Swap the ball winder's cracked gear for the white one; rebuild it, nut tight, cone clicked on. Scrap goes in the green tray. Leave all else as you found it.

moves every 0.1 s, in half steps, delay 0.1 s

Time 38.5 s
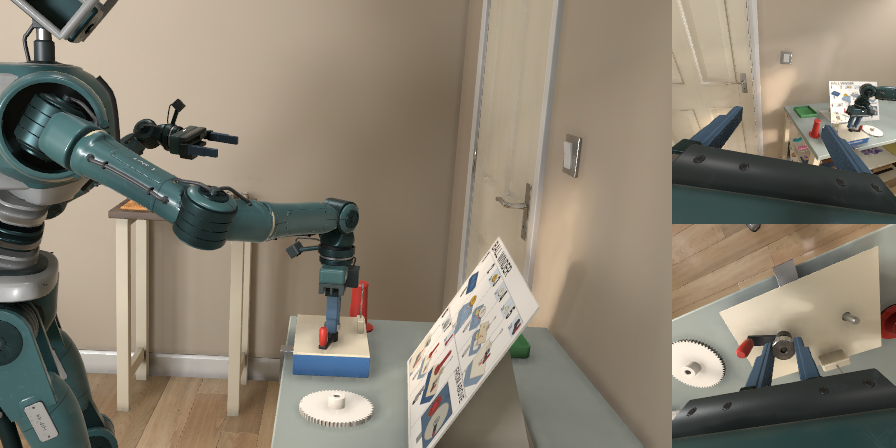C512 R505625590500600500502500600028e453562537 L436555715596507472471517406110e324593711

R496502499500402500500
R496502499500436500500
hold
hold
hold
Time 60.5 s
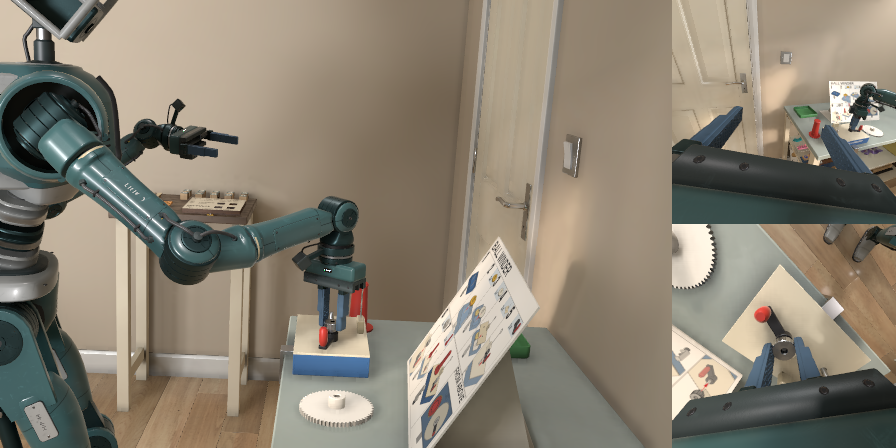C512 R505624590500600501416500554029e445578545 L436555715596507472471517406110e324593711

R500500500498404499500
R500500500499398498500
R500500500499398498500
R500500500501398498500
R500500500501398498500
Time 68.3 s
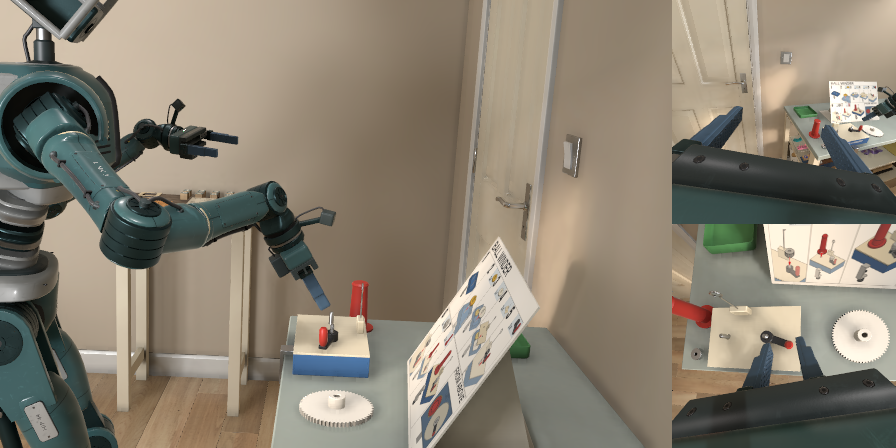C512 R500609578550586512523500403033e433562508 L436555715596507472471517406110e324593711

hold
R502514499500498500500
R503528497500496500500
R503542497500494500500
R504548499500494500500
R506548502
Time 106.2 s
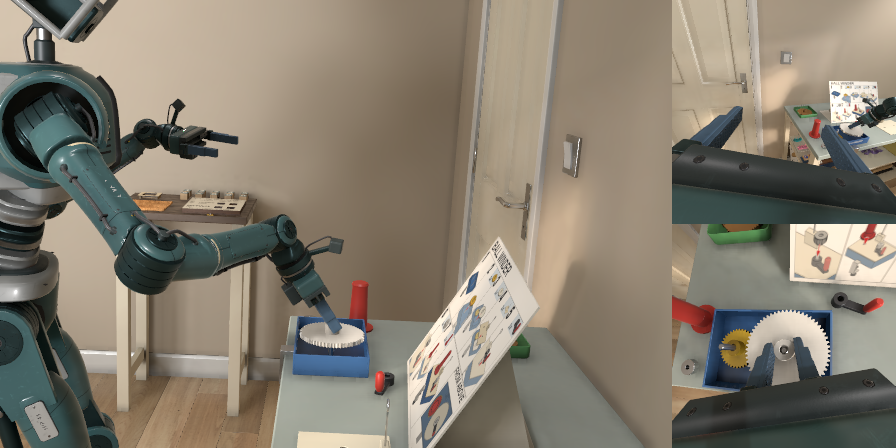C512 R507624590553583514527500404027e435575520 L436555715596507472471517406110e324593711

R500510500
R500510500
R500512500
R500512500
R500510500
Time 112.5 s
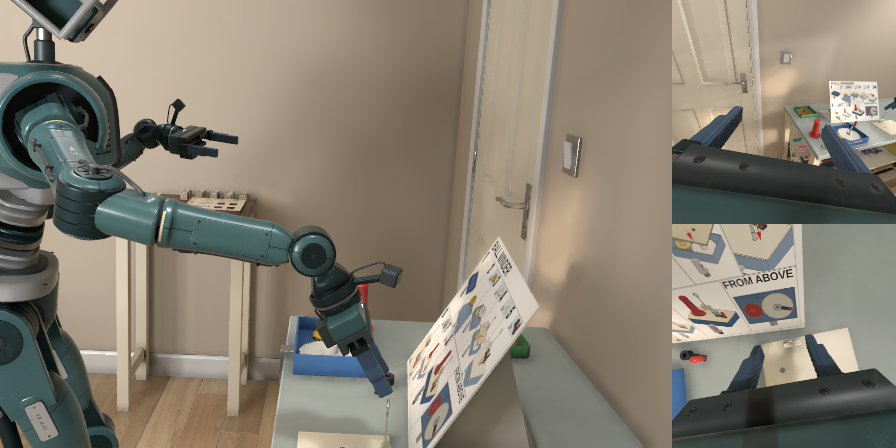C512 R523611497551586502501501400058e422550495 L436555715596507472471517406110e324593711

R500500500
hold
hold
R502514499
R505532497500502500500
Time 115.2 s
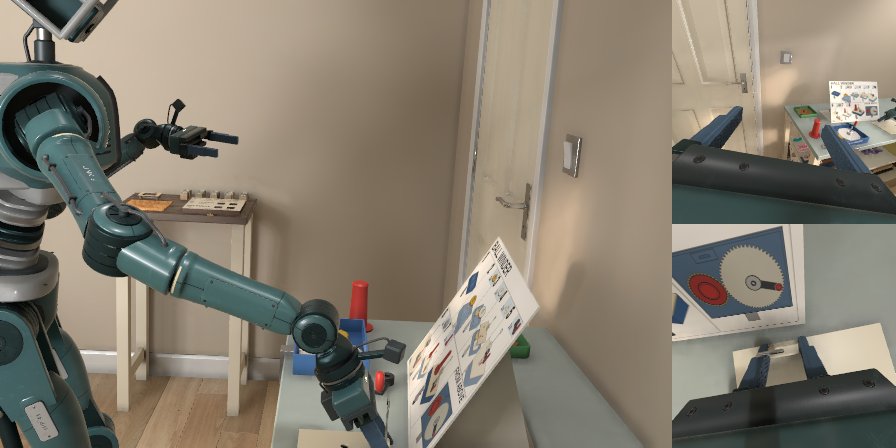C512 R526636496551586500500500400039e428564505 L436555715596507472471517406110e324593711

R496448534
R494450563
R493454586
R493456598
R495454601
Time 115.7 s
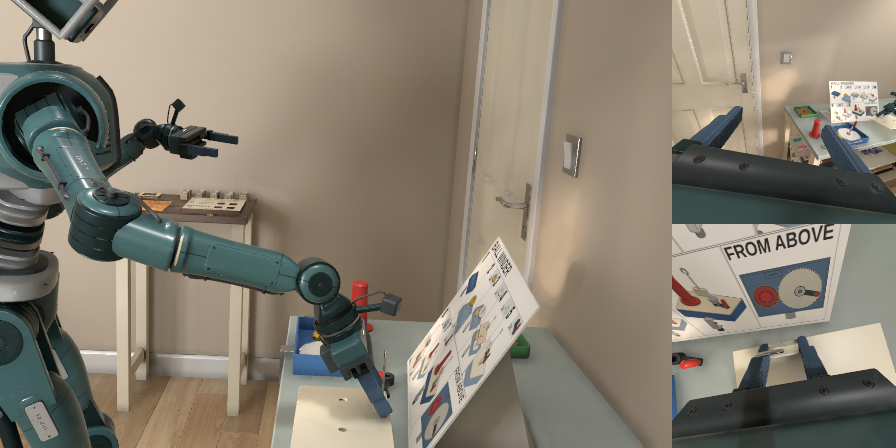C512 R525623511551586500500500400039e425558499 L436555715596507472471517406110e324593711

R492462602501498502500
R492472604
R494480605500498500500
R495488607e528520531
R494494609e532522539
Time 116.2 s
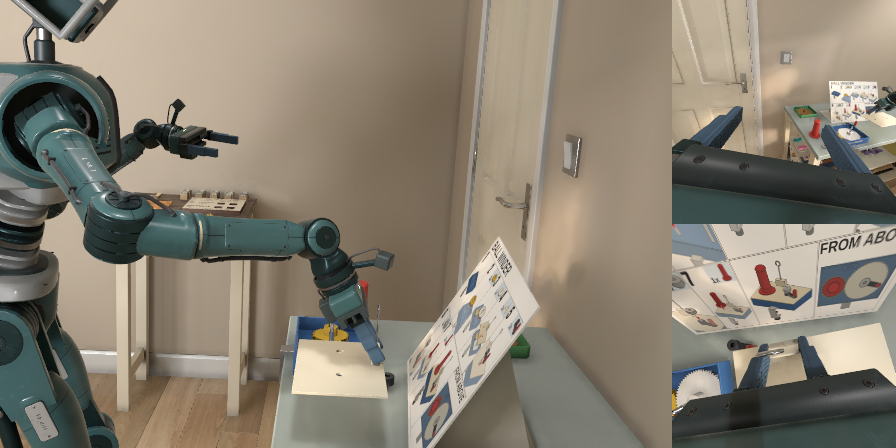C512 R524615538551586501501500400039e429559503 L436555715596507472471517406110e324593711

R494498611
R493500608
R493500608500498500500
R493500608
R494500611
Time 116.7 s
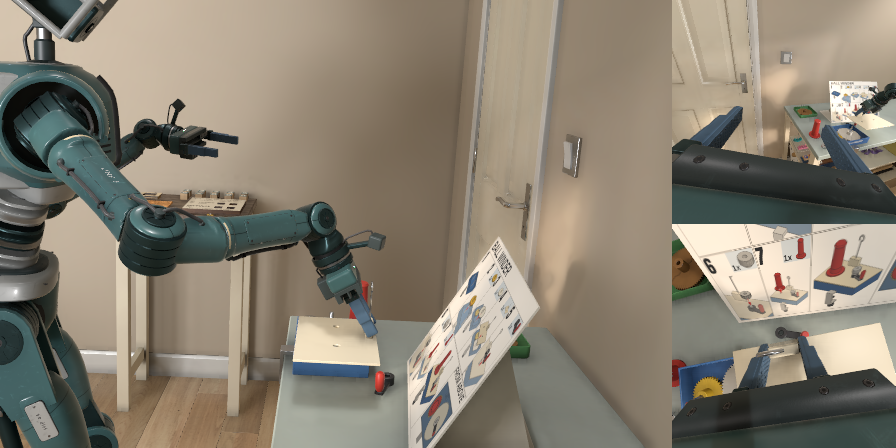C512 R522615567551586501502500400039e437566515 L436555715596507472471517406110e324592711

R494500609
R493500608
R493502607500498500500
R493502600
R495500578
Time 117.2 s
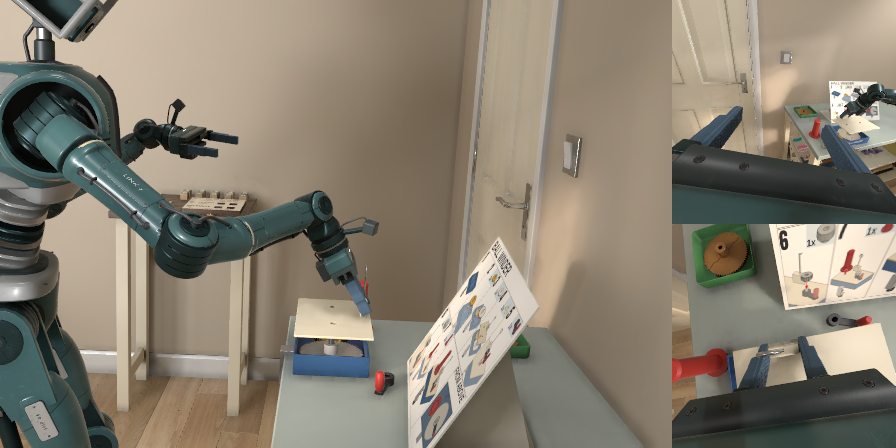C512 R521616598551586501503500400039e447573539 L436555715596507472471517406110e324592711

R497500553
R499500525
R498500508
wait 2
R500500500
hold
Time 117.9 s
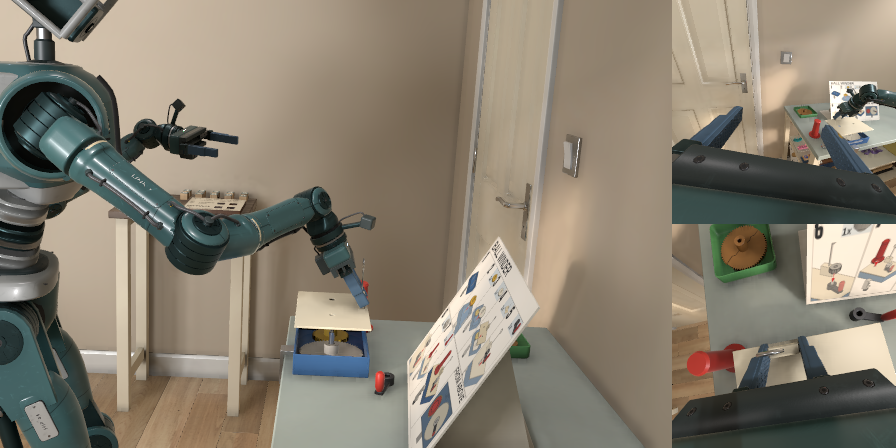C512 R520616606551586502503500400039e448574544 L436555715596507472471517406110e324592711

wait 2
R500502500
R500506500
R498510499
R499512498
R499512498
R500510500
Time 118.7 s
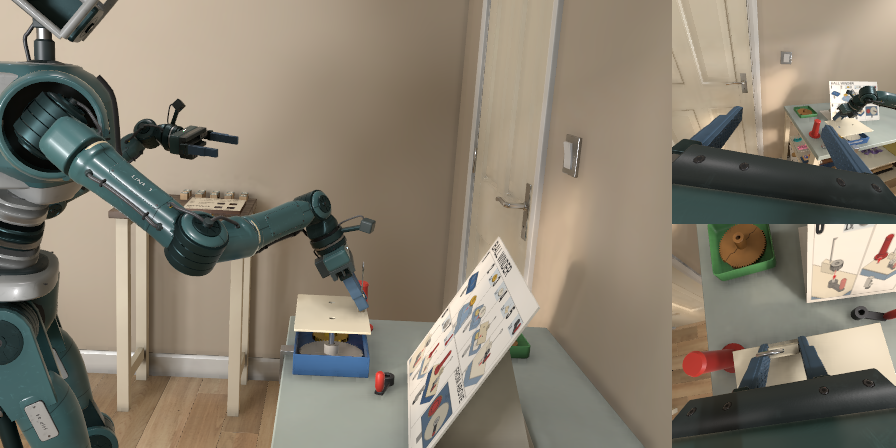C512 R520618605551586502503500400039e448574544 L436555715596507472471517406110e324592711

R500510500
R500510500
R500510500
R499510502
R499510502
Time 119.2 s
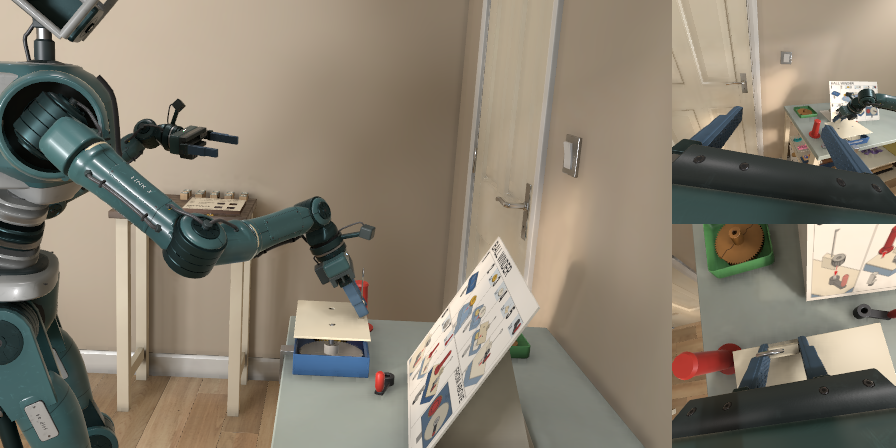C512 R520621605551586502503500400039e447575544 L436555715596507472471517406110e324592711

R500512500
R498512499
R498512499
R500510500
R499510502
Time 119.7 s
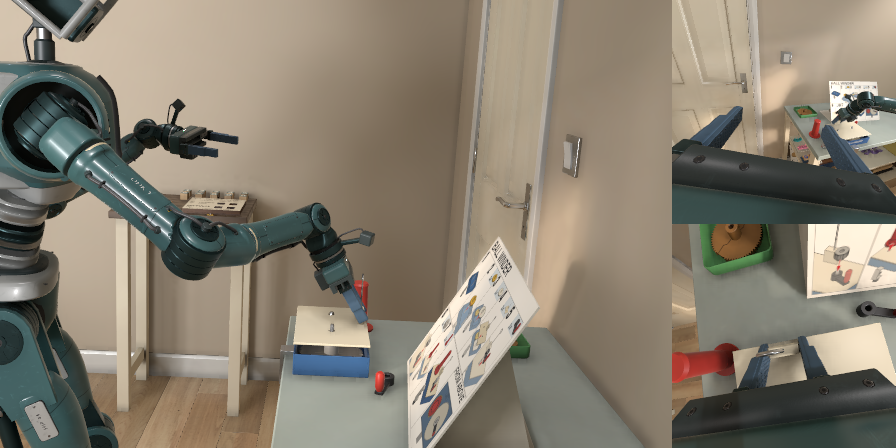C512 R520624605551586502503500400039e447576545 L436555715596507472471517406110e324592711

R499510502
R500512500
R500510500
R500510500
R500510500
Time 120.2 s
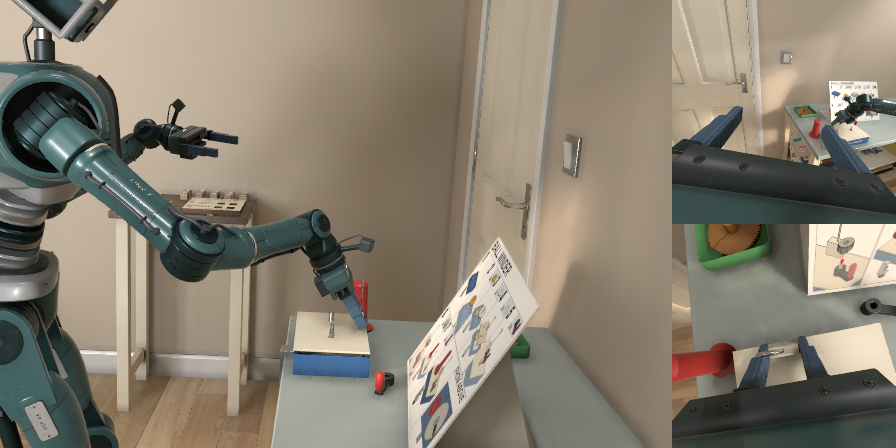C512 R520627605551586502503500400039e446577545 L436555715596507472471517406110e324592711

R500510500
R500510500
R498514499
R500500500
hold
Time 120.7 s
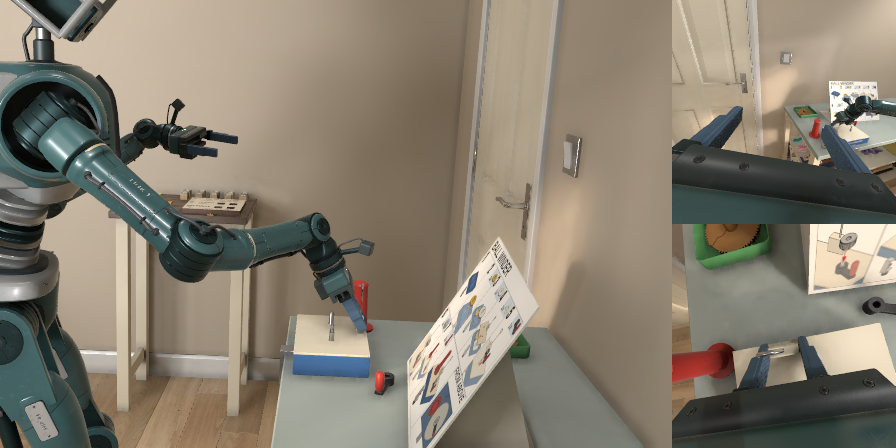C512 R520628605551586502503500400039e446578546 L436555715596507472471517406110e324592711

hold
hold
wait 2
R500500500499500502519
hold
R498502499500500500500
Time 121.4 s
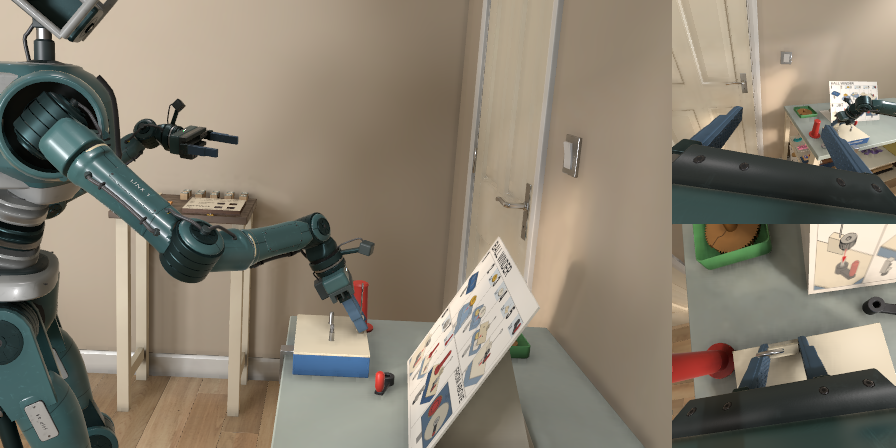C512 R520628605551586502503500400040e446577546 L436555715596507472471517406110e324592711

hold
hold
hold
R492484500
R482468499
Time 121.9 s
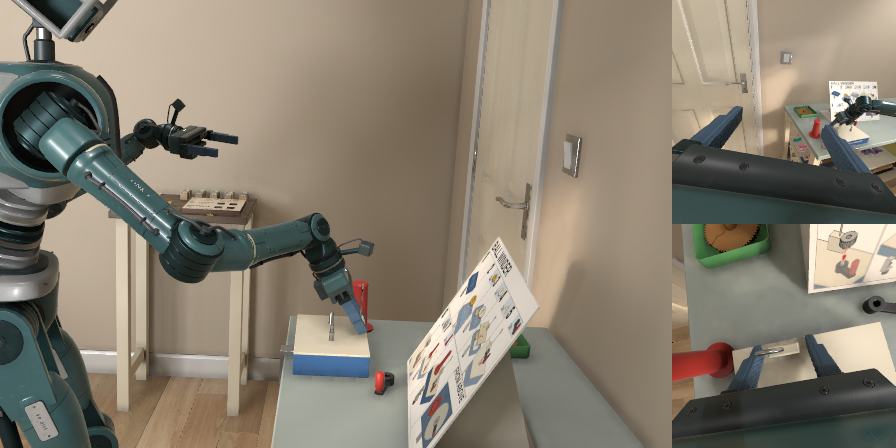C512 R520629605551586502503500400058e446578546 L436555715596507472471517406110e324592711

R473454498
R470452497500500500475
R465456485500498500500
R460466467
R451480441499494502500
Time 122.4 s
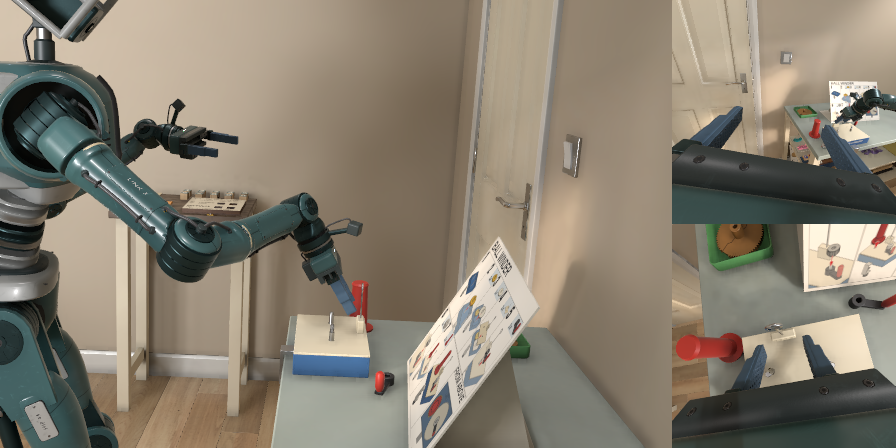C512 R513618604551586502504500400047e446576540 L436555715596507472471517406110e324592711

R447492419499492502500
R455498407500490500500
R471500402500490500500
R497502399499490502500
R520502399499490502500
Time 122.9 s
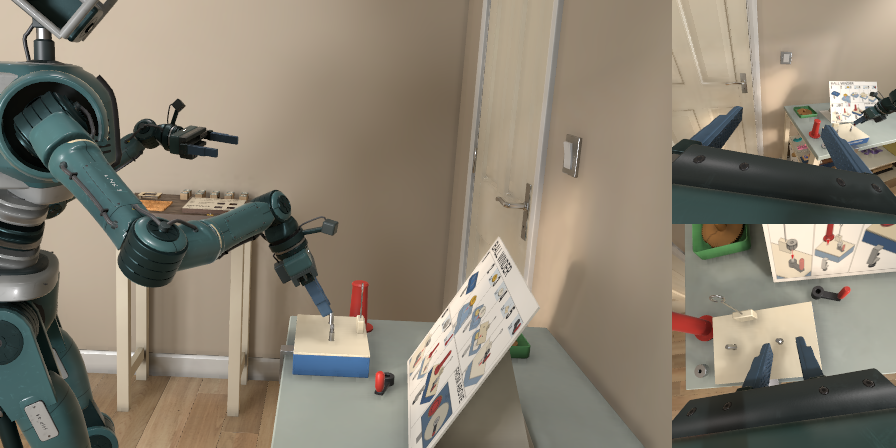C512 R502615584551586505511500401033e436571516 L436555715596507472471517406110e324592711

R544508409500492500500
R563512423500492500500
R579516438500490500500
R584518450500490500500
R569516464500492500500
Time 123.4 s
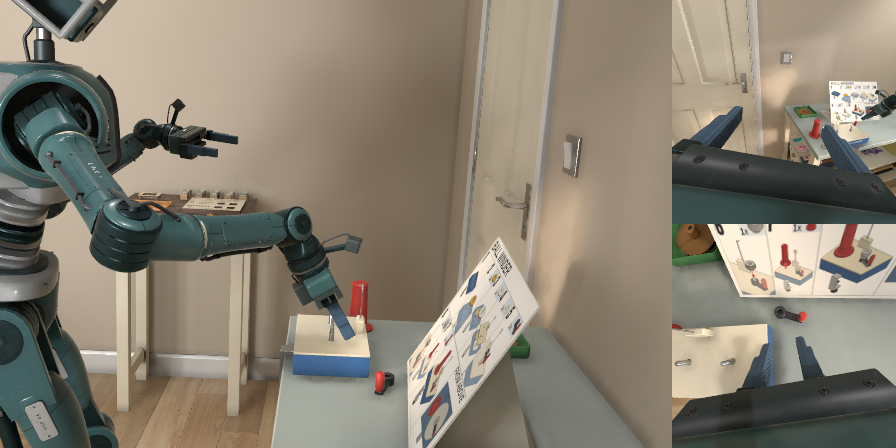C512 R516618560549586510520500402033e432563508 L436555715596507472471517406110e324592711

R549512475
R524506489501498498500
R507502496
hold
hold
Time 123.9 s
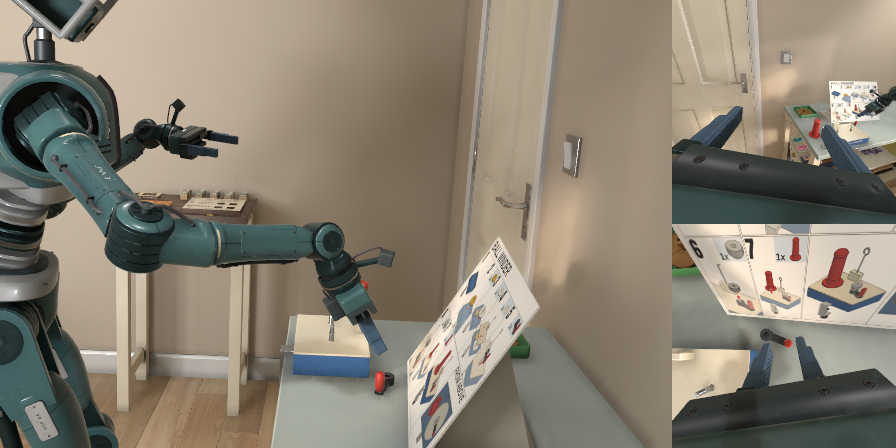C512 R525620555549586512523501403033e434564510 L436555715596507472471517406110e324592711

hold
R502512501
R504526499
R507540498500498500500
R509548498
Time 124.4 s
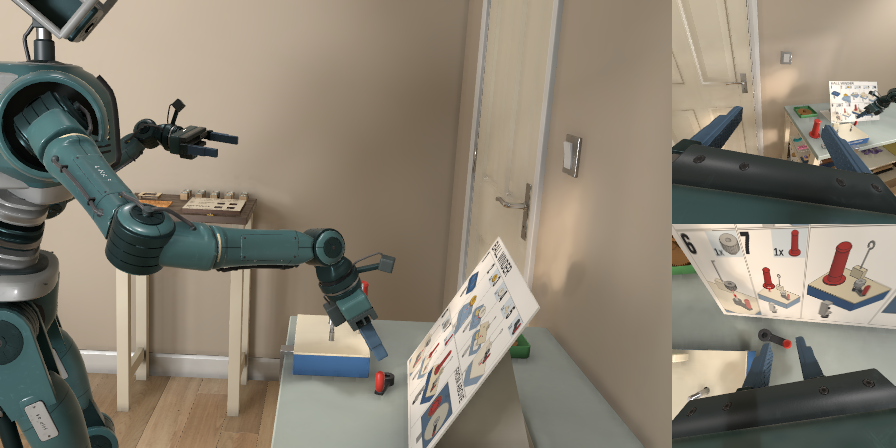C512 R526623555549586512523500403033e434565511 L436555715596507472471517406110e324592711

R506548500
R504544501
R504536501
R504530501
R502516501
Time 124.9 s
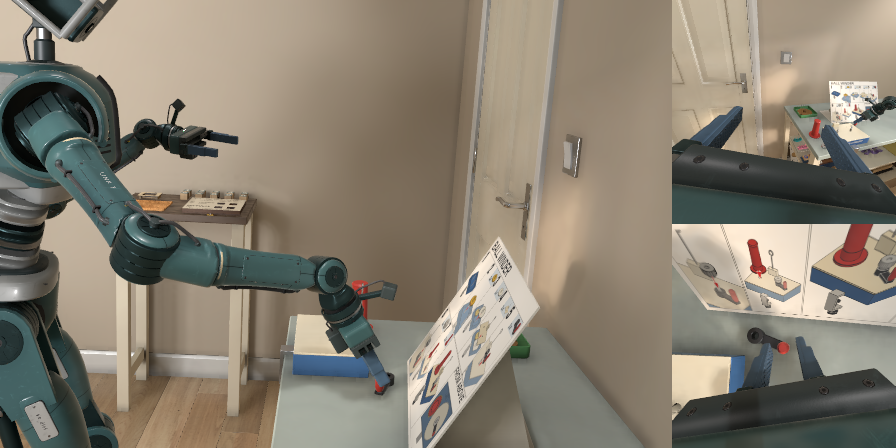C512 R527635555549586512524500403033e435570515 L436555715596507472471517406110e324592711

R500506500
hold
R500500500500500500467
R500500500
hold
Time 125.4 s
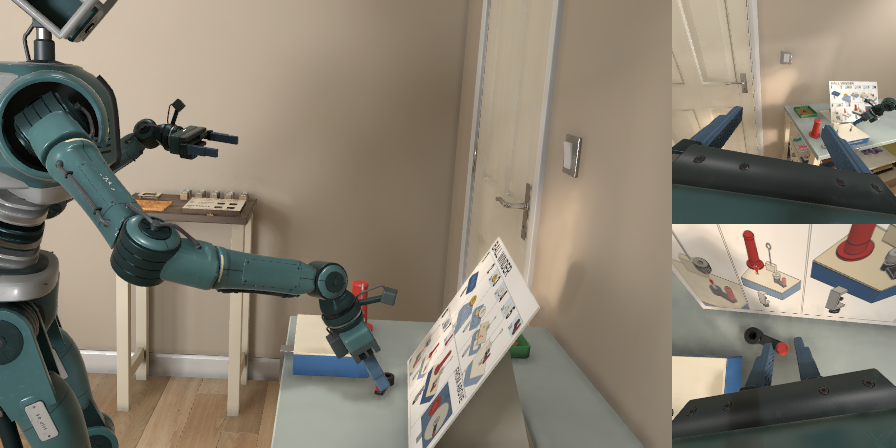C512 R527636555549586513524500403024e435571516 L436555715596507472471517406110e324592711

hold
hold
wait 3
R500484500
R500466500
R500448500
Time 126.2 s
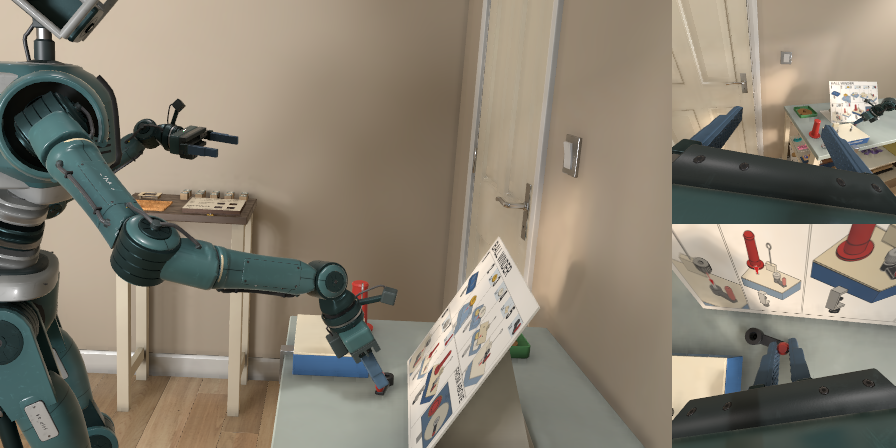C512 R527635555549586512524500403014e435570515 L436555715596507472471517406110e324592711

R497444503
R490448512
R477460527
R459466546
R444468562
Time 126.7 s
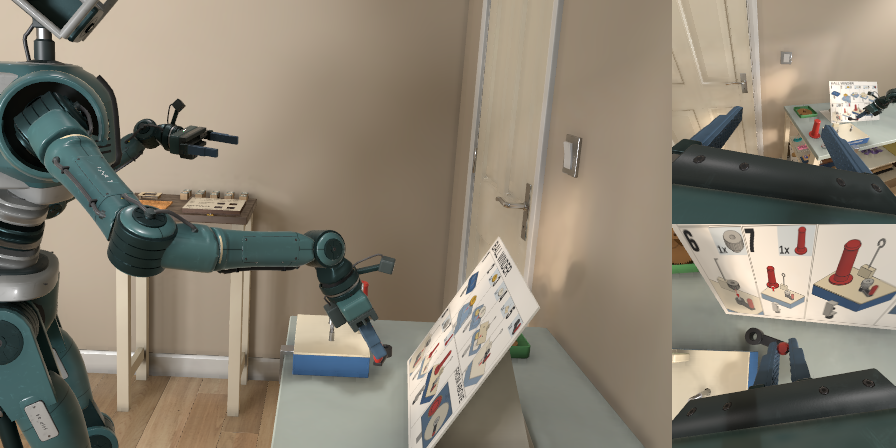C512 R524621559549586512524500403014e434566511 L436555715596507472471517406110e324592711

R436470568
R439472565
R453478553
R469484534
R484492518
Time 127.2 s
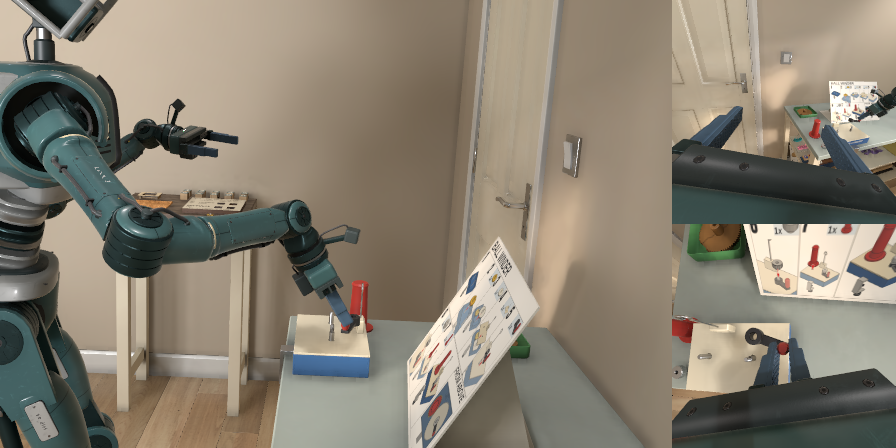C512 R510614574550586512524500403014e434566511 L436555715596507472471517406110e324592711

hold
hold
hold
hold
R488504505
R477508508e495496494
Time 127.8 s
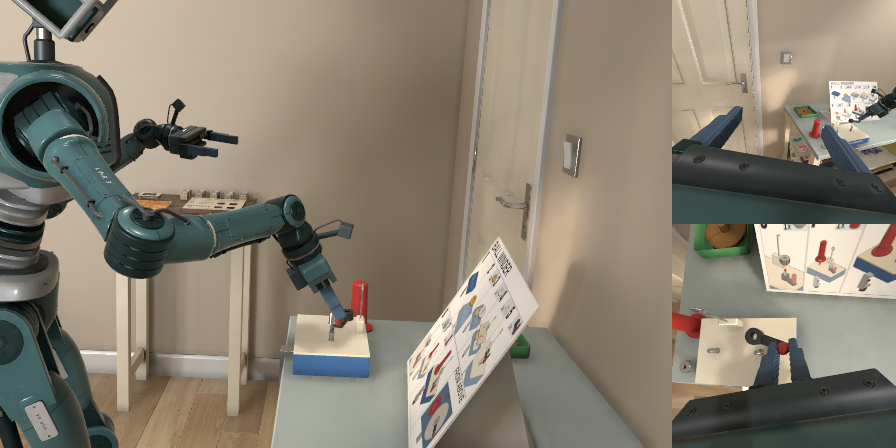C512 R508614576549586513524500403014e434567511 L436555715596507472471517406110e324592711

R470512508
R472510508
R482508505
R494502500
hold
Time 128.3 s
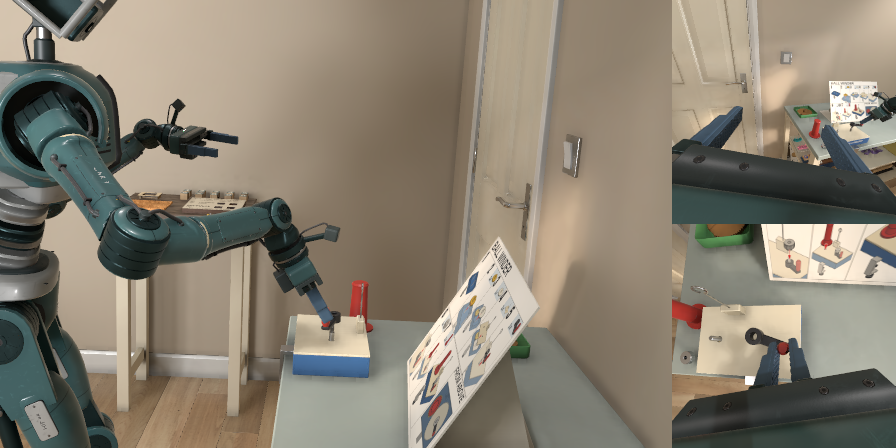C512 R502616578549586513524500403014e432567510 L436555715596507472471517406110e323592711

hold
hold
R500504500
R500510500
R499512502
R500512500
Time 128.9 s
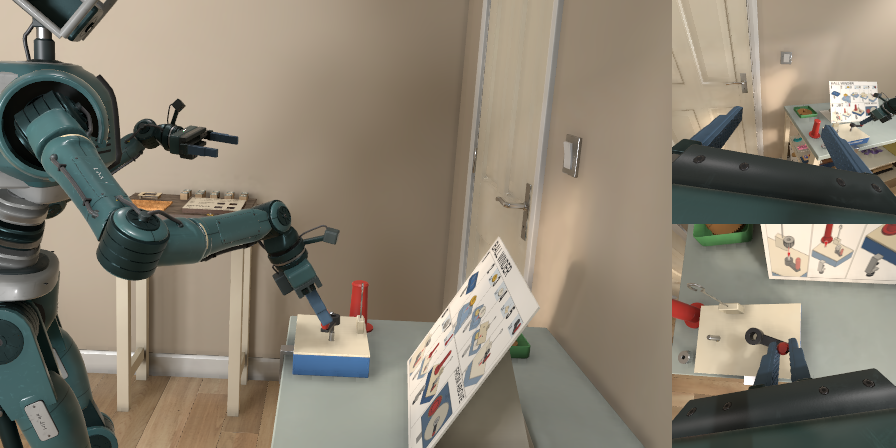C512 R502617578549586513524500403014e432567510 L436555715596507472471517406110e323592711

R500512500
R500516500498500501500
R502494501500500500500
hold
R500490500
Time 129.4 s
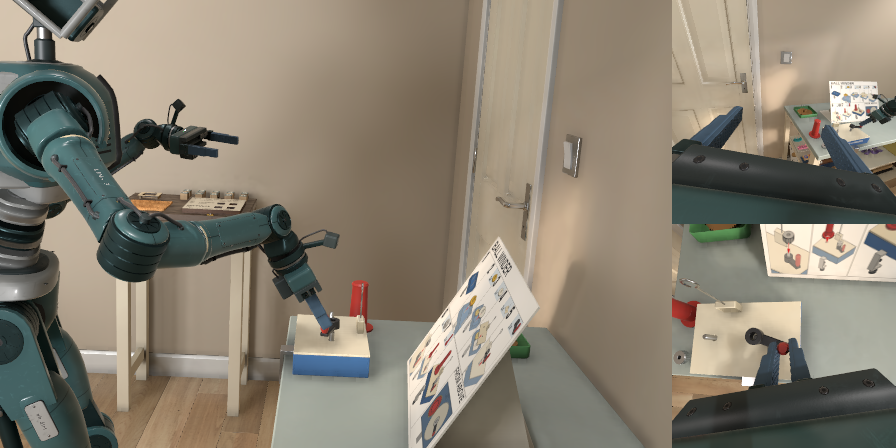C512 R502617578549586513524500403014e432567510 L436555715596507472471517406110e323592711

hold
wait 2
R500502500
R500506500498500499500
R500510500
R500512500
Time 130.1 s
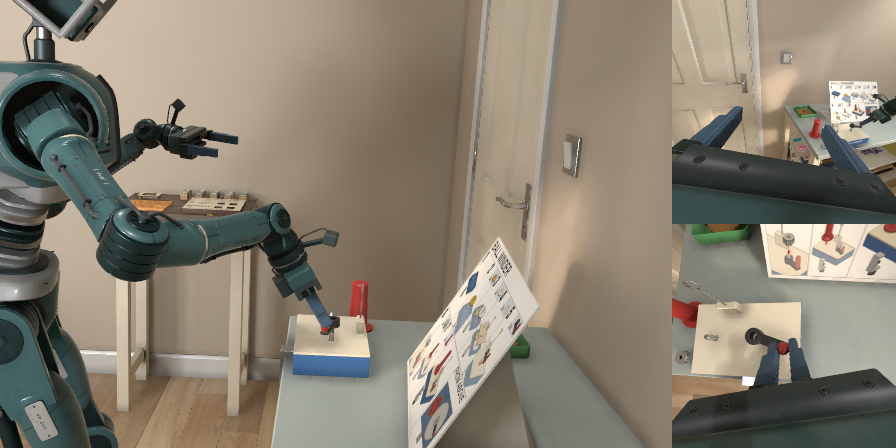C512 R502618578550586512524500403014e432567510 L436555715596507472471517406110e323592711

R500512500
R500510500
R499510502
R499510502
R499512502
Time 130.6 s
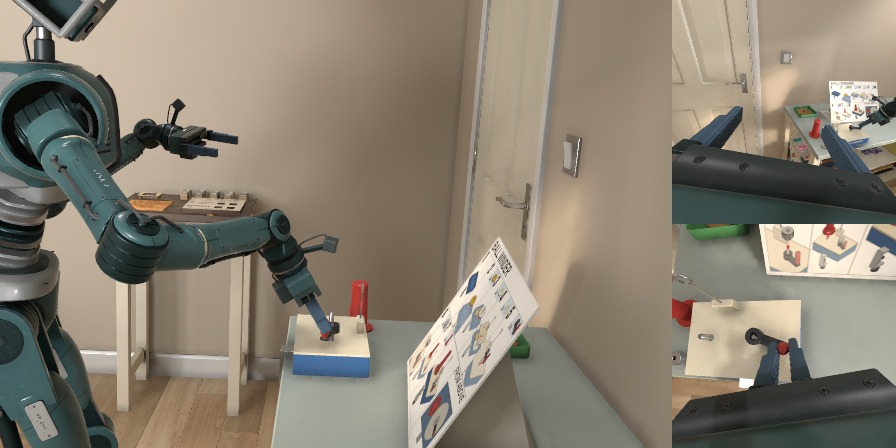C512 R502621578550586512524500403014e431568511 L436555715596507472471517406110e323592711

R500516500
R500500500
hold
R501500502
hold
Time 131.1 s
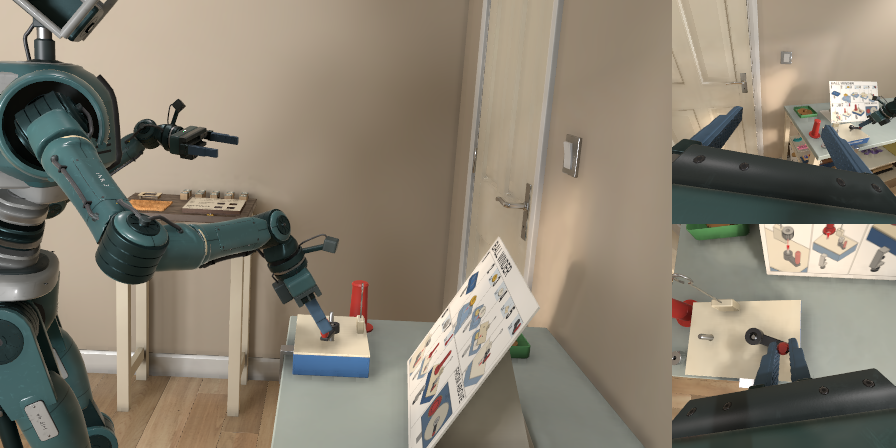C512 R502621578550586512524500403014e431568511 L436555715596507472471517406110e323592711

hold
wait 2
R498506499
R498510499501498502500
R498514499
R498518499
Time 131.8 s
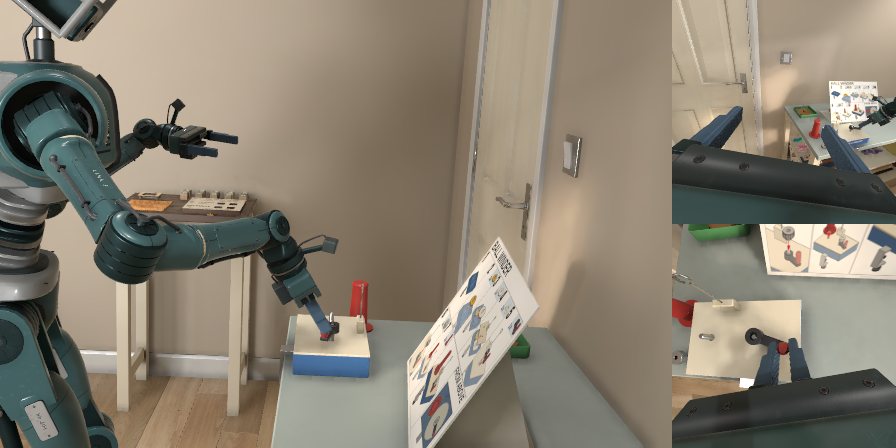C512 R502621578550586514525501403014e431568510 L436555715596507472471517406110e323592711

R502500501500500500500
R500500500498500501500
hold
hold
R500502500
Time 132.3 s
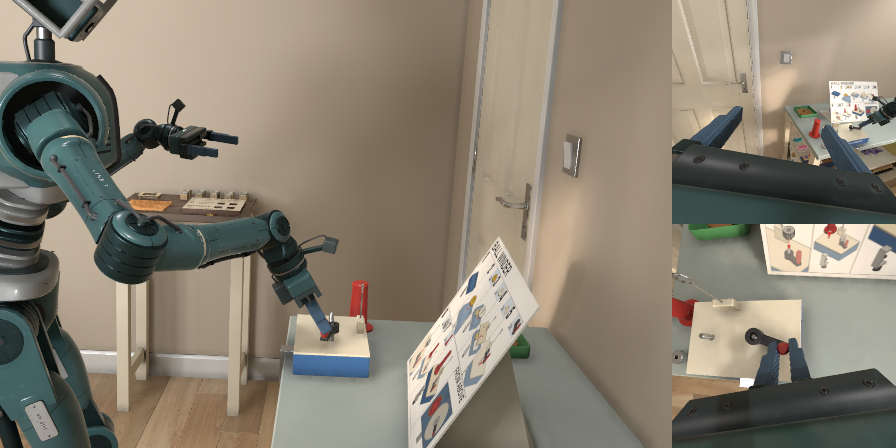C512 R502621578550586513525501403014e431568510 L436555715596507472471517406110e323592711

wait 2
R498500499496500505500
R496498499497500510500
R498500499498500508500
R500506500499500504500
R500510500
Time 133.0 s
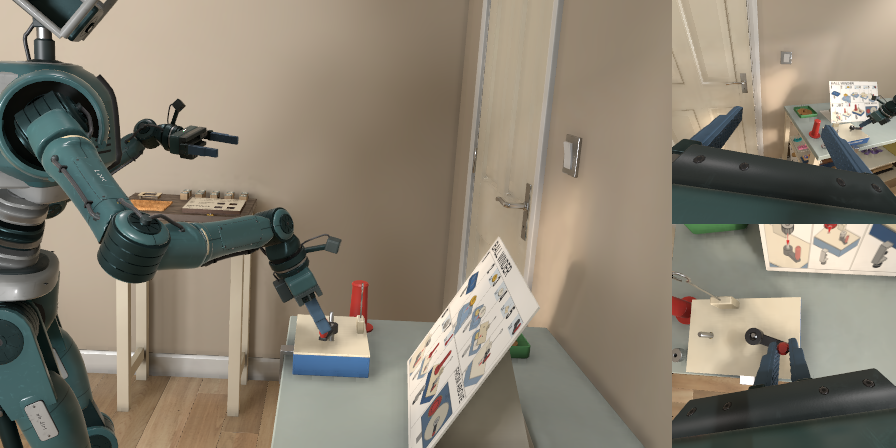C512 R502621578546588512525501403014e432568511 L436555715596507472471517406110e323592711

R498514499
R498512499
R498510499
R500512500
R500512500
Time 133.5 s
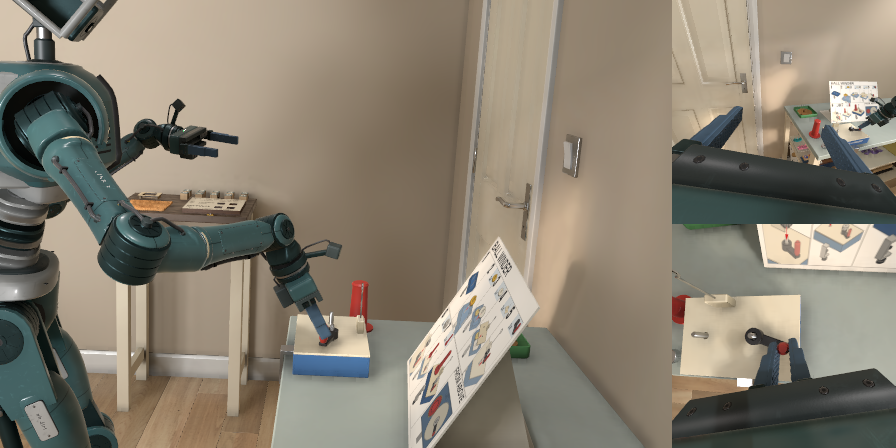C512 R502624578546588512524500403014e432569511 L436555715596507472471517406110e323592711

R498512499
R498512499
R498516499
R500500500499500502500
hold
